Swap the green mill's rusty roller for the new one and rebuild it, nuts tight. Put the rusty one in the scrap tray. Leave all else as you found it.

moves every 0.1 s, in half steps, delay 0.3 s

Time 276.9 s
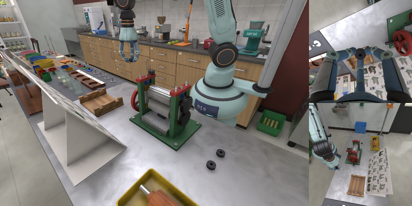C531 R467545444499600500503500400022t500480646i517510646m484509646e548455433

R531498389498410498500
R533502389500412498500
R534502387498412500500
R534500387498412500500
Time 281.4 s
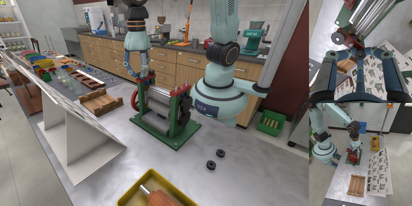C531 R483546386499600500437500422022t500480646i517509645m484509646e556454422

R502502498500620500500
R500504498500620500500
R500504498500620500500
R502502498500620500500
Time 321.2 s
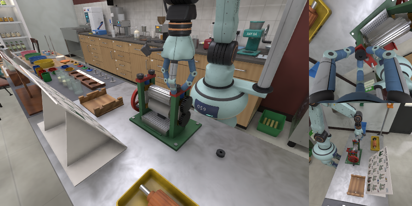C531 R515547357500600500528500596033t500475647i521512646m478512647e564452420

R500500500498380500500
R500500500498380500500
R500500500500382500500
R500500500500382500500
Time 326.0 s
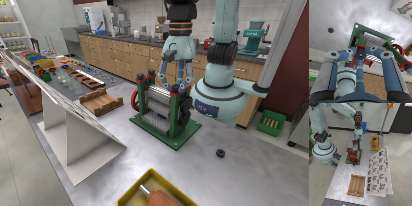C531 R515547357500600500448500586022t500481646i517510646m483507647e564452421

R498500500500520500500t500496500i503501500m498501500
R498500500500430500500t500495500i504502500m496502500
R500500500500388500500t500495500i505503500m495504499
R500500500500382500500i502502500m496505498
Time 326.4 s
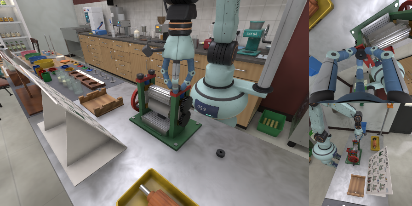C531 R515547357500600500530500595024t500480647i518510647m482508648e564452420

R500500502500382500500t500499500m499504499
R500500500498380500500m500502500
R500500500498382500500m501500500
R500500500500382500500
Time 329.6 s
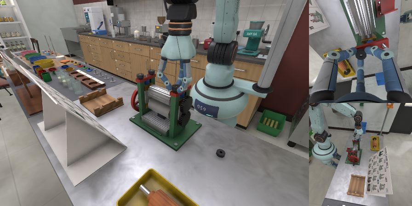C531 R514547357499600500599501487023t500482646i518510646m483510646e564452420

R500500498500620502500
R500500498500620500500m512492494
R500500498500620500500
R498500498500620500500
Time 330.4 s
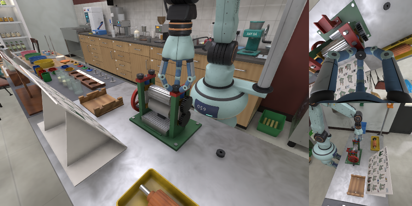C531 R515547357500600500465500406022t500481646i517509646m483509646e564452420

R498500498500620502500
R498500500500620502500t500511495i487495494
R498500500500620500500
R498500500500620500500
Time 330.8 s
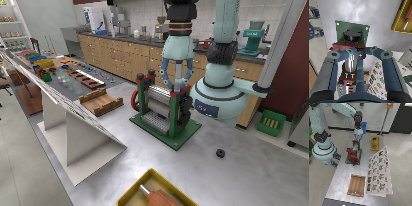C531 R515547357500600500405500468022t500481646i517509646m483509646e564452420

R498500500500620502500
R498500500500618502500
R498500500500620500500
R498500500500618500500t500508496i491496496m510494495
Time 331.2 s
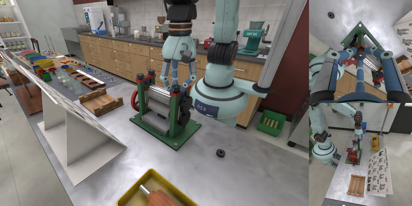C531 R515547357500600500417500555022t500481646i517510646m483509646e564452420

R500500500502618500500t500503499i497498499m503498499
R500500500502604500500t500499500i501500500m499500500
R500500500500518500500t500497500i502501500m497501500
R500500500500430500500t500495500i504502500m496502500
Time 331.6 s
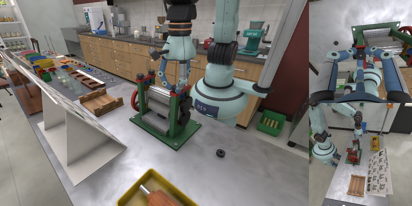C531 R515547357500600500490500600023t500482646i517510646m482509646e564452420

R500500500500390500500
R500500500500382500500t500497500i502501500
R500500500498382500500t500498500i501501500
R500500500498380498500m500501500
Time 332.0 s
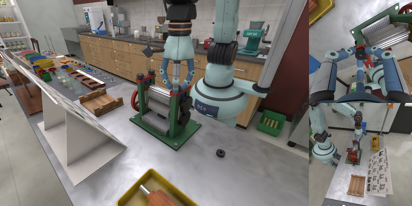C531 R515547357500600500507500600029t500478646i519511646m480510647e564452420

R500500500500380498500
R500500500500380500500
R500500500500380500500
R500498500500382500500
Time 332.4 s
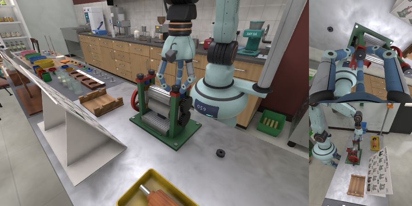C531 R515547357500600500427500568034t500475647i521512646m478512647e564452420

R500500500500382500500
R500500500500384498500
R500500500500382498500
R500500500500380500500
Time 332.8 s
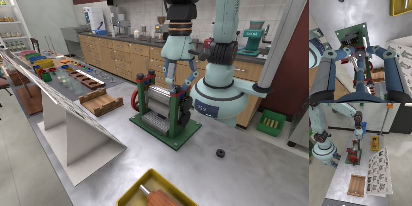C531 R515547357499600500401499484034t500475647i522512646m478512647e564452420

R500500500500382500500
R500500500500382498500
R500500500500380498500
R500500500500382500500
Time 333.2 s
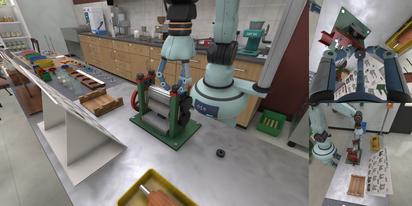C531 R515547357499600500450500413034t500475646i522512646m478512647e564452420

R500500500498382500500
R500500500500382500500
R500500500500382500500
R500500500500380500500t500505500i496498500m505498500
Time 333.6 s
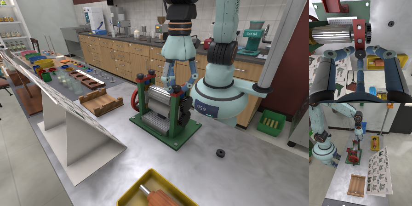C531 R515547357500600500537500407034t500475646i522512646m478512647e564452420

R500500502500382500500
R500500500500388500500t500505500m505497500
R500500500500432500500t500505500i496498500m505497500
Rt500505500i501500500m501500499
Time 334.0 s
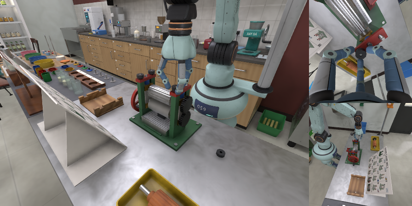C531 R515547357500600500596500471033t500476647i521512646m479512647e564452420

Rt500501499i498498499m504499498
R500500500t500505497i493494496m510496495
R500500500500508500500t500509495i487491494m515492493
R500500500500550500500t500510495i486491493m516492492
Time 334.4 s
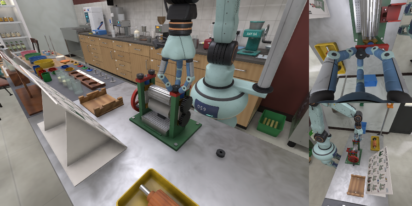C531 R515547357499600500597501524025t500481647i518512647m482510648e564452420

R500498500500594500500
R500498502500614500500i486493493m514492493
R500498502500618500500
R500498500500620500500
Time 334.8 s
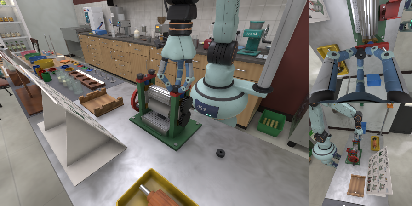C531 R515547357499600500600501508023t500482646i518510646m483509646e564452420

R500498500500620500500
R500498500500618500500
R502498500500620500500
R502498500500620500500i485495493m513492493
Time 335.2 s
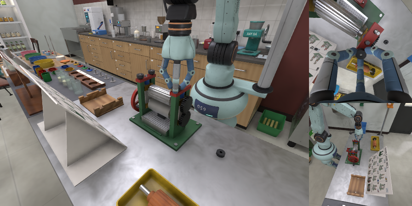C531 R514547357500600500569500428023t500482646i518510646m484509646e564452420

R502498498502618500500
R500498498502618500500
R500498498500618502500
R500498498500618502500
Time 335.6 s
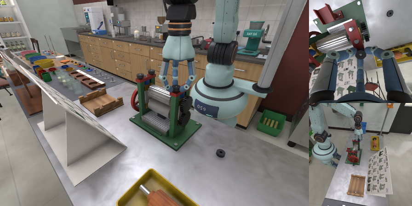C531 R514547357500600500486500401023t500481646i518510646m484509646e564452421

R500498498500618500500
R500498498500618500500
R500498498500620502500
R498498498500618502500
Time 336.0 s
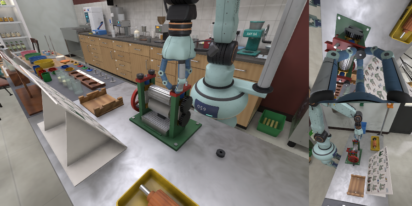C531 R515547357500600500414500449023t500481646i517510646m483508646e564452420

R498498498500618502500
R498498498500618500500
R498498498500618500500t500511495i488494494m515494493
R498498498500620502500
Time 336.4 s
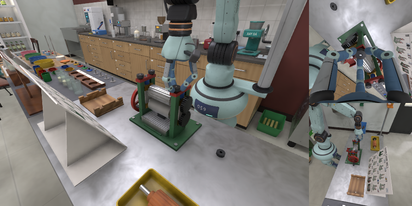C531 R515547357500600500406500535023t500481646i517510646m483508646e564452420

R498498498500620502500t500508497i491495496m511495495
R498498500500618502500t500502499i497498498m504498498
R496498500500612502500t500498500i500501500m499500500
R498498500500568500500t500496500i502502500m497501500
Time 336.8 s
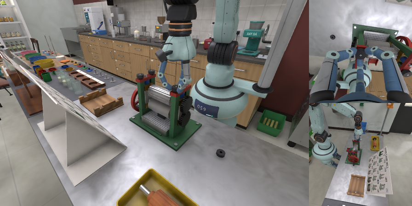C531 R515547357500600500469500595023t500482646i517510646m483509647e564452420

R498500500500526500500t500496500i503502500m496501500
Rt500497500
Ri501501500
R500500500500490500500t500499500i501500500m499501500
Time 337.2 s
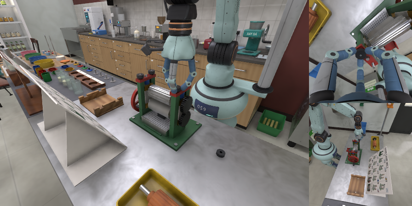C531 R515547357500600500541500591027t500479646i518511646m481510647e564452420

R500500500500450500500t500499500
R500500500500408500500t500499500i501500500m500501499
R500500500500388500500m500501500
R500500500500386500500t500499501m500501500
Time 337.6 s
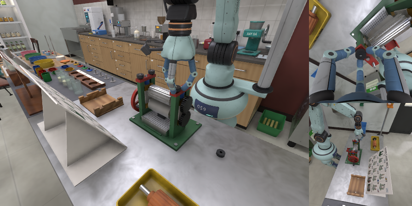C531 R515547357500600500541500591032t500476646i520513646m478511647e564452420

R500500500500386498500
R500500500500384498500
R500500500500386500500
R500500500500388500500
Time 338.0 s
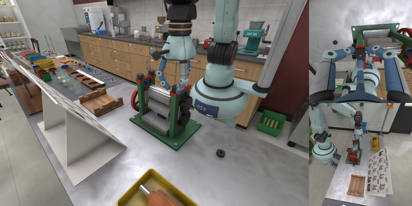C531 R514547357499600500466500594034t500475646i521513646m478512647e564452420

R500500500500384498500
R500500500500384498500
R500500500498386500500
R500500500498386500500
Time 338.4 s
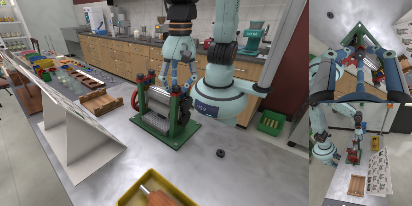C531 R515547357499600500406499535034t500475647i521513646m478512647e564452420

R500498500500384500500
R500498500500386500500
R500500500500384500500t500499500
R500500500500386500500
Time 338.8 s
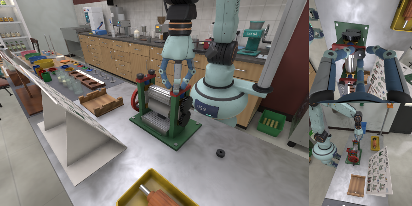C531 R515547357500600500413499451034t500475647i521513646m478512647e564452420

R500500500500386498500
R500500500500386500500
R500500500500384500500
R500500500500386500500
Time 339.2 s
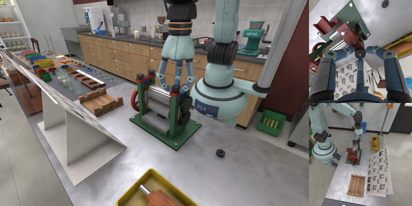C531 R515547357499600500482499402034t500475647i521513646m478512647e564452421

R500500500500386500500
R500500500500386500500
R500500500500386500500
R500500500500386500500t500506500i497498501m505498500
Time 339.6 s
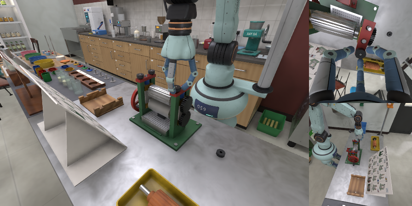C531 R515547357500600500564500423034t500474647i521513646m478512647e564452420

R500500500500386500500
R500500500500394500500t500506500i496498500m505497500
R500500500500434500500t500506500i495497500m505497500
R500500500500476500500t500506500i499499500m501500500
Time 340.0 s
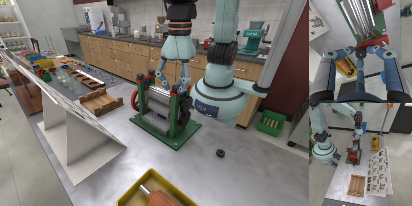C531 R515547357500600500600500499033t500476647i521512646m479512647e564452420

R500500502t500504498i495496497m506498497
Rt500511494i484490491m517492491
R500500502500508500500t500519489i476485484m526486484
R500500500500548500500t500521488i474484483m528486482
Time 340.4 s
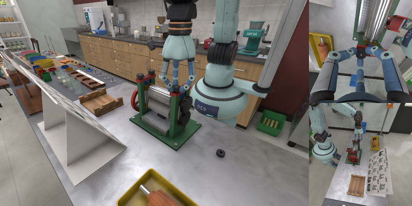C531 R515546357500600500588500548024t500482648i518512648m482509648e564452420

R500500502500592500500i474484483
R500498502500612500500
R502498502500614500500m526487483
R502498500500616500500
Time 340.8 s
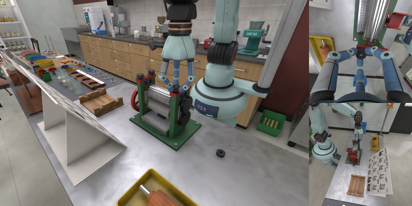C531 R515547357500600500594500535021t500483646i517510646m484508646e564452420

R502498500502614500500
R502498500502616500500
R502498498500616500500
R502498498500616500500
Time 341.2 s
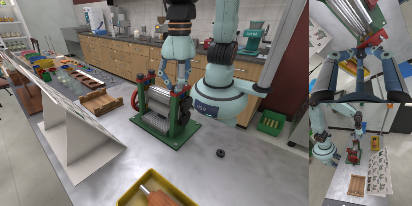C531 R514547357500600500588500452021t500483646i517510646m484508646e564452420

R502498498500614502500
R502498498500616502500
R500498496500616500500
R500498496500616500500
